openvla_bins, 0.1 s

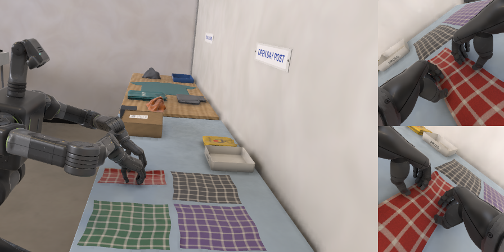R -244 230 1496, -10 88 47, 94 -7 33, 29, tips 15 25 124, 21 69 125, 4 70 125, -12 69 122, -28 72 109. L -253 201 1589, -6 100 8, -99 -7 13, 29, tips 15 -25 124, 21 -70 125, 4 -69 125, -13 -70 122, -27 -72 109. Base. Camera 674, 10 -96 -28

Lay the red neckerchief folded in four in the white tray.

128 128 128 128 128 128 72 128 130 128 128 128 128 128 127 128 128 126 128 128 126 128 128 128 128 128 128 128 71 128 126 128 128 130 128 128 130 128 128 130 128 128 129 128 128 128 128
